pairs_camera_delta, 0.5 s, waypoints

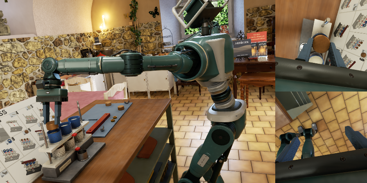R 311 -101 1682, 13 96 25, 55 -28 79, 110. L -322 112 847, 1 100 -6, -94 4 34, 39. Base. Camera 1341, -13 -96 -25

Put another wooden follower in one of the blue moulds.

R: position x=+0 y=+0 z=+0 | L: position x=+3 y=+19 z=+5 grip=-6 | base forward=+0 left=+0 turn_left=+0.0
